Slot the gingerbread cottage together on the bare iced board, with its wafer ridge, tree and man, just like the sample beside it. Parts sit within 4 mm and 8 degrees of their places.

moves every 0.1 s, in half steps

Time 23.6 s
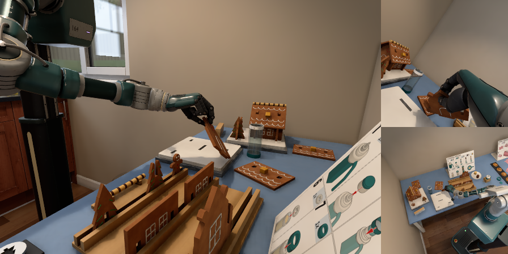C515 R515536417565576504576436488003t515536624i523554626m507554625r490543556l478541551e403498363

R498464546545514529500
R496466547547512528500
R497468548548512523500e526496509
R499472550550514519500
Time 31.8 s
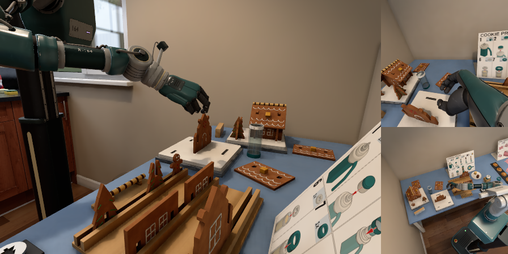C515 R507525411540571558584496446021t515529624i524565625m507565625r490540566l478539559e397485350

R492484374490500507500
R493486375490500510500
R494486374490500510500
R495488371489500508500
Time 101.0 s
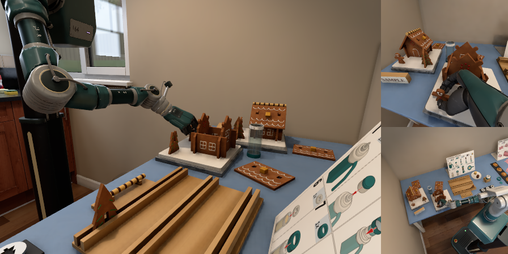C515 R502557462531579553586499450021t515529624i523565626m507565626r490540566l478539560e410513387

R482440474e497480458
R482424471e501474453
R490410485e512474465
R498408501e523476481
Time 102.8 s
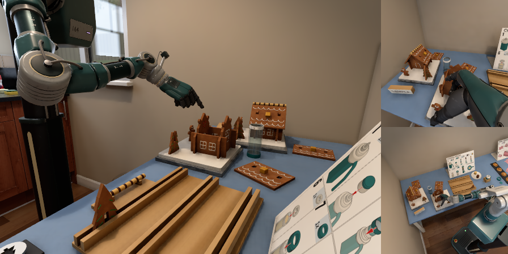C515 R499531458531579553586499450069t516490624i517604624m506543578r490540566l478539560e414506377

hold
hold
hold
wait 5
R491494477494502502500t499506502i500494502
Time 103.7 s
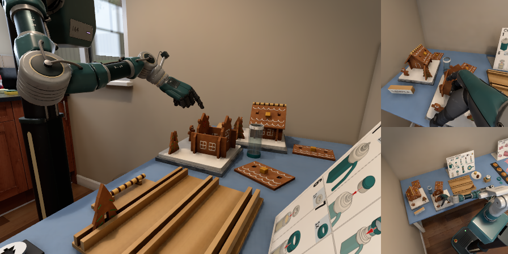C515 R499531458531579553586499450072t516488623i515606623m506544574r490540566l478539560e414506377

R482490447489502505500t499512501i500486502
R472484415484500509500t500516501i500483501e481458435
R467480394479500512500i500487500e476442421
R464478383474502516500t500510500i500490500e472434422
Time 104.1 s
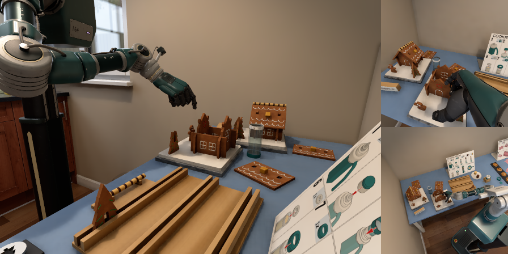C515 R494528440527586543586499449048t515503625i515588625m506544574r490540566l478539560e410498365

R463480382471502518500t500511500i500488500e468432427
R460484381469500519500t500514500i500488500e466432434
R460488381469500519500t500511500i500488500e462430439
R462494380468502520500t500509500i500488500
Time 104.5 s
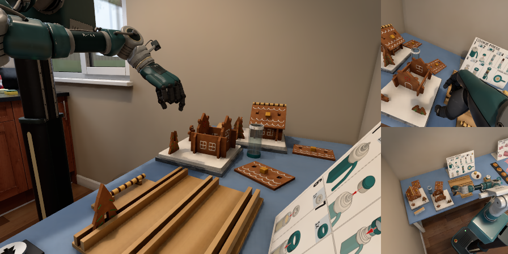C515 R486525413515596523586499448028t515517625i515575625m506544574r490540566l478539560e403483351

R460500381468502520500t500508500i500490500
R461506383468502520500t500509500i500494500
R461512383468500520500t500501499i500497499
R461518383468500520500t500507498i501490498m500500498r500500498l501500498
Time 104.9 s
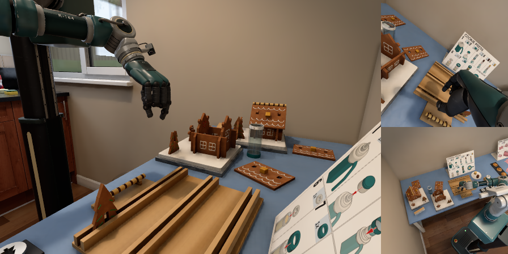C515 R477527386501600500585499448014t515525625i515566625m506543574r490540566l478539560e393471343

R461524383469502519500t500503500i500499500m500500501r499500500l501500500
R463530384469502519500t500506499i500496499m500500499r500500499l501500499
R461536386471502518500t500498501i499504501m500500501r500500501l500500501
R463542392474500516500t499500500i499500500
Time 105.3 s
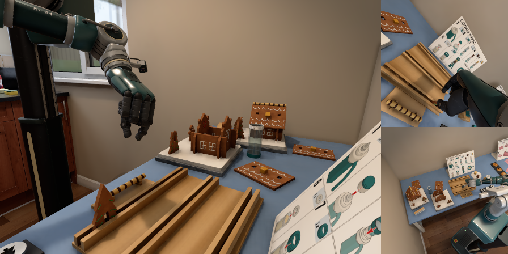C515 R469534359486597478585500447008t515529624i516562624m506543574r490540565l479539559e386464340

R465546402478500513500t501506499i501495499m500500499r500500499l500500499e484480494
R472542429483500510500t500501500i500502500m500500501r500500501l501500500
R482530457489502505500l501500500
R489518481494500502500i499505501m500500501r500500501l500500501
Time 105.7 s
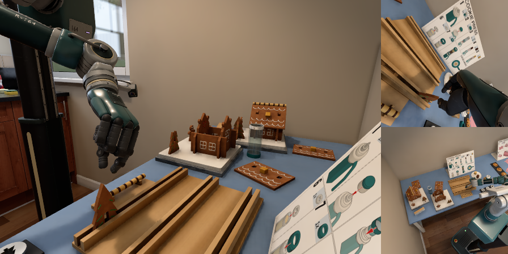C515 R463543342479592466584500446008t515531624i516563625m506543574r490540566l479539559e383462339

R495506496
R497500502498500501500
hold
hold
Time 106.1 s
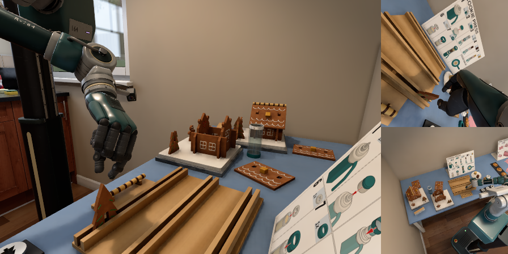C515 R462543342478591465585500447010t515529624i515565625m506544575r490540566l479539560e383462339

hold
R496514498
R493530493
R491536491
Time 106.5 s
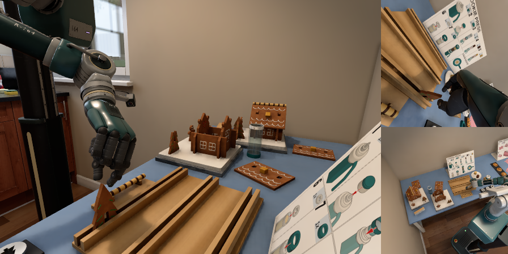C515 R461548340478591465585500447010t515529624i515564625m506544575r490540566l479539560e383463339

R493530490499500498500
R495518496
hold
hold
hold
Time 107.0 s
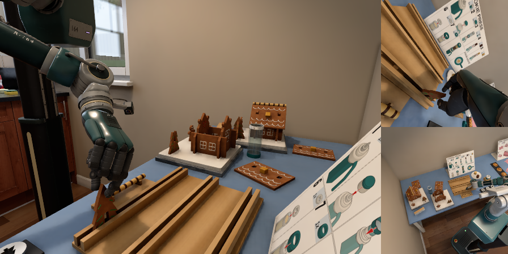C515 R461551339478591465585499447010t515529624i515564625m506544575r490540566l479539560e383465340

hold
Rt500502500i500498500
Rt500504500i500496500
Ri500496500
Rt500504500i500496500
Rt500503500i501496500
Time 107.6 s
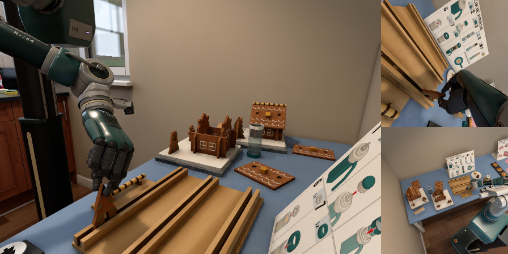C515 R461551339478591465585499447003t515534624i516560625m506543574r490540566l479539560e383465340

Rt500503500i501496500
Rt500503500i501495500
Rt500503500i500496500
Rt500501500
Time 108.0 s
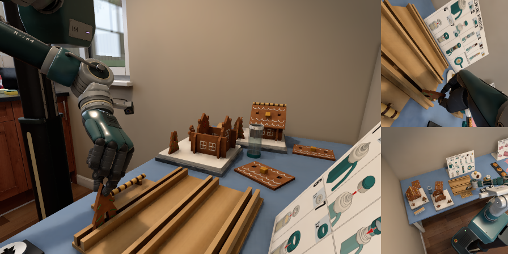C515 R461551339478591465585499447000t515536624i516556626m506543574r490540566l479539560e383465340

Rt500503499i500496499m500500499r500500499l500500499
Rt500507498i501492497m500500497r500500497l500500498
Rt501511496i502490495l501500497
R498494501i502490496m500500497r500500497
R497478502t501512496i502490496m500500497r500500497l501501497
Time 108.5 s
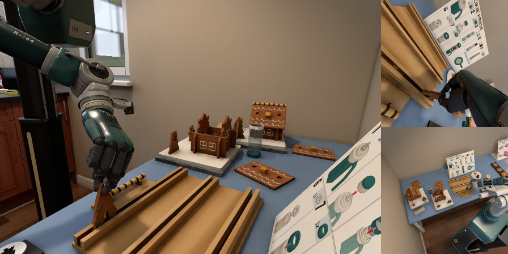C515 R461551339478591465585499447000t515537624i516555625m506544571r490540563l479539557e383465340

R498458504m500500497r500500497
R501446512500494500500m500500497r500500497l500500498
R505444528500486500500m500500497r500500497l500500498
R513448557500474500500
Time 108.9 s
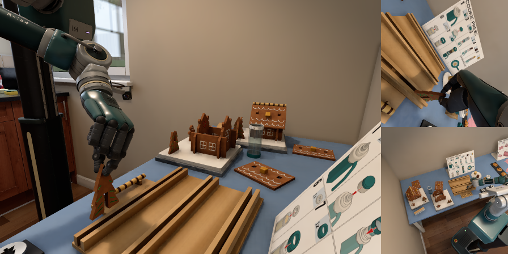C515 R461541341480591464587499451000t515537624i517555625m506544568r490540560l479540554e381459338

R521452588500460500500m500500497r500501497l500501498
R524458608500450500500
R526462616500444500500m500500497l500501498
R527468618500440500500
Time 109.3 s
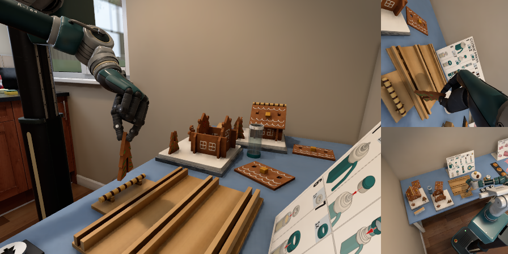C515 R467531362494591458599499484000t515537624i517555625m506544565r490541557l478541552e382460338

R529472617501438502500m500501498r499501499l500501499
R527476615501436502500e525512504
R527478615502436499500e528512505
R527480615502438499500t502510497r500502499e536518509
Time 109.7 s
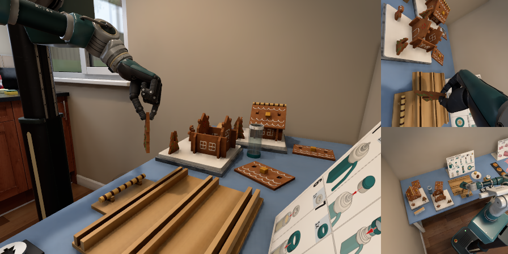C515 R474526387514591460595499531000t515537624i517555625m506545563r490542556l478542551e388464340

R527482618500438500500e545522512
R528486620500438500500
R530488619502440499500
R529496614502444499500
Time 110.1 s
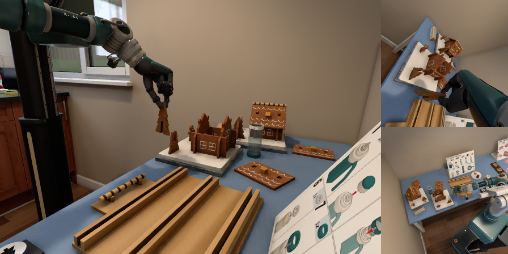C515 R481523413530590470571499570000t515537624i517555625m506545563r490543556l478542551e401470344

R528502605502452499500
R519514579502466499500
R510520549500478500500
R502514523
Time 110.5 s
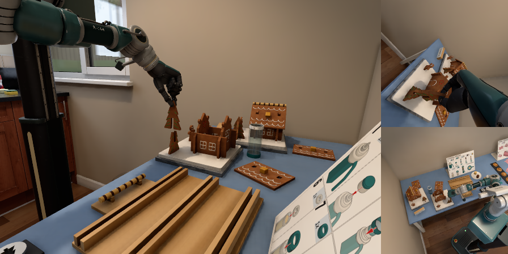C515 R486525431538590479550499587000t515537624i517555625m506545563r490543556l478542551e412475350

R499504508502496499500
hold
hold
hold
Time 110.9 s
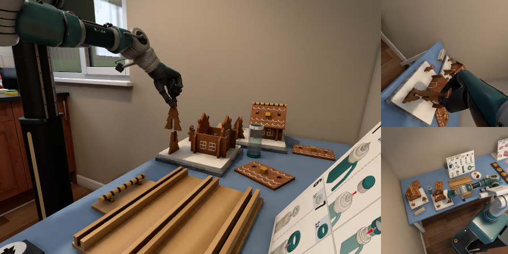C515 R486526431539590481548498588000t515537624i517555625m506545563r490543556l478542551e412476351

R498506501503504498500
R498510501505506497500
R497508500505506497500
R498506501502504496500
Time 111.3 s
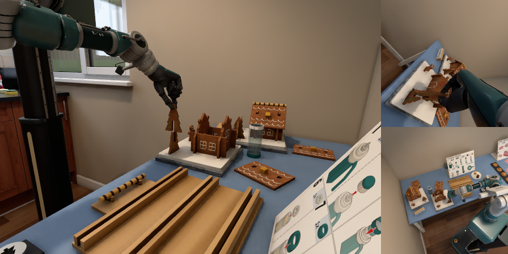C515 R486527431539590482551495586000t515537624i517555625m506545563r490543556l478542551e410477350

R497514502500502497500
R498524504
R497530502
R498528501
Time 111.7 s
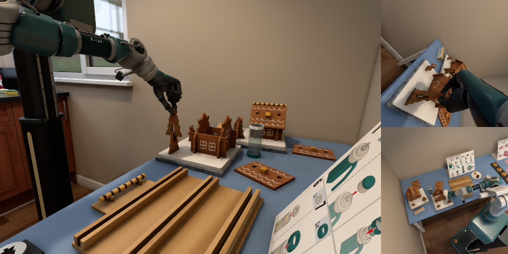C515 R486532431540590482552494585000t515537624i517555625m506545563r490543556l478542551e409480351

R498524501
R498516504
R498508504
hold
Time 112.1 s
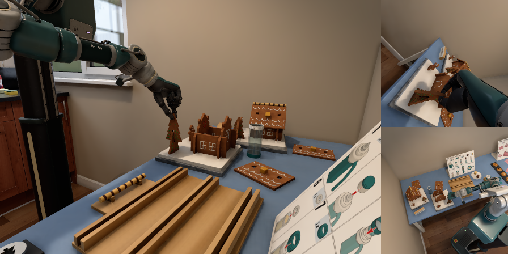C515 R486536431540590482552494585000t515537624i517555625m506545563r490543556l478542551e408481352

R498500501
hold
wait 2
R498502501
R498506501
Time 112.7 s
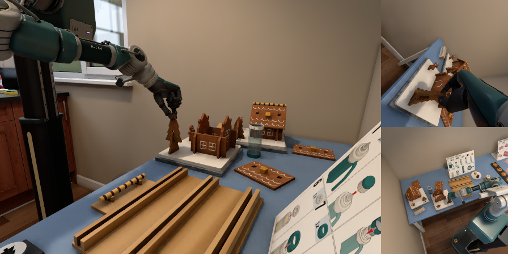C515 R486536431540590482552494585000t515537624i517555625m506545563r490543556l478542551e408481352

R500508503
R498508504
R498508504
R498510504
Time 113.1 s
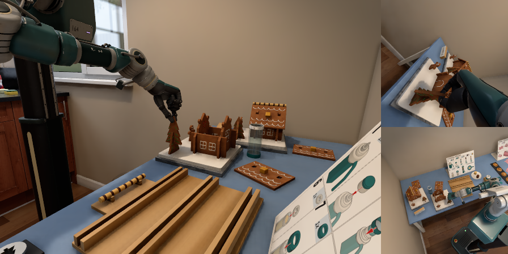C515 R487538431540590482552494585000t515537624i517555625m506545563r490543556l478542551e408482352

R500510503e502498499
R498510501e502496499
R498510501
R497510502
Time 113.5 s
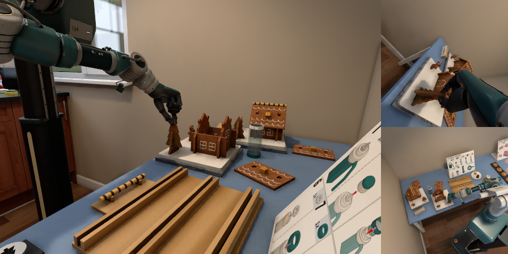C515 R487541431540590482552494585000t515537624i517555625m506545563r490543556l478542551e408483353

R498510504
R500510503
R498510501
R498510501
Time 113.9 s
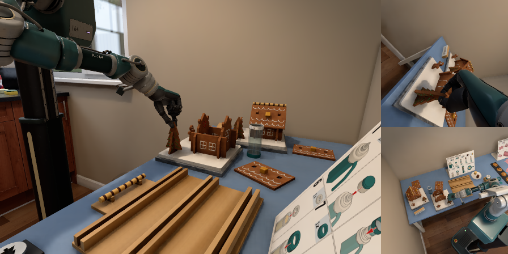C515 R487543431540590482552494585000t515537624i517555625m506545563r490543556l478542551e408484353

R497510502
R497510502
R498510501t503511497
R500510503
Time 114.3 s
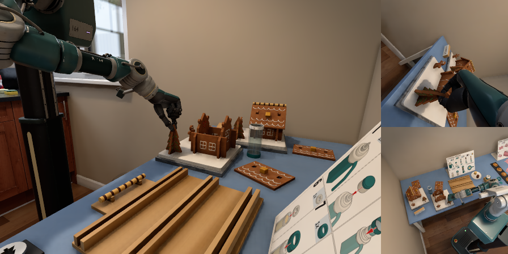C515 R487546431540590482552494585000t516537624i517555625m506545563r490543556l478542551e408485354

R498510504
R497506502
R498498501
hold
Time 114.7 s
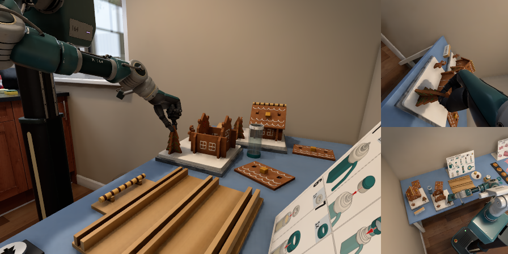C515 R487546431540590482552494585000t516537624i517555625m506545563r490543556l478542551e407485354

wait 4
Rt501510497i501490497
R497500502t500504499i500496499
Rt500499500i500500499
Ri500501500
Rt501498500i501502500
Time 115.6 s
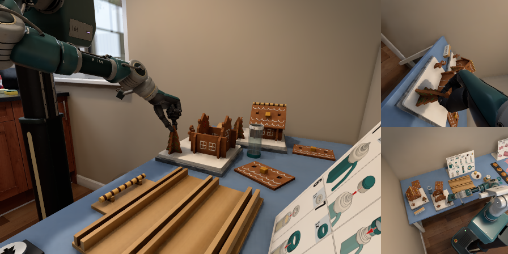C515 R486546431540590482552494585000t515536624i516557625m506545563r490543556l478542551e407485354

Rt501498500i500502500
Rt501496500i500504500
Rt500494500i499506500m500499505r500498504l501498502
Rt499495500i499506500m500499504r500499503l501497503
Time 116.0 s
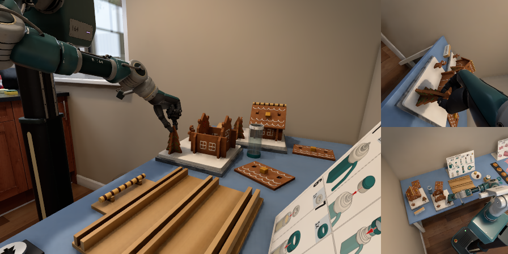C515 R486546431540590482552494585006t516532624i516561625m506544564r490543556l478541552e407485354

Ri499504500m500499508r500498507l500498505
Rr500500504l500499504
Rm500501504r500499503
Rm500500502r500500502l501500502
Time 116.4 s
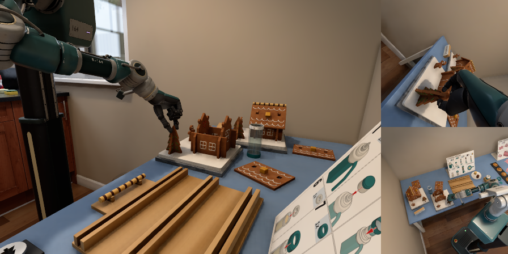C515 R486546431540590482552494585010t515529624i516565625m507544571r490541563l478539557e407485354

Rm500500502r500500502
Rr500500502l501500502
Rm500500502r500500502l500500502
R493484505
R489464508r500499501
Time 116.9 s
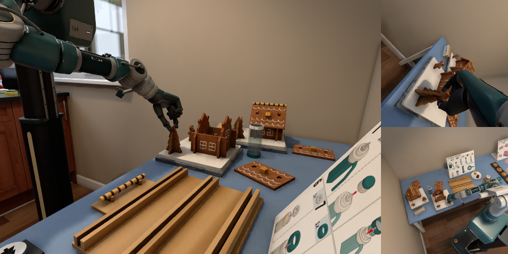C515 R486544431540590482552494585010t515529624i516565625m507543574r490541565l479539559e407485354

R484440509
R484422509
R490424507
R498438504
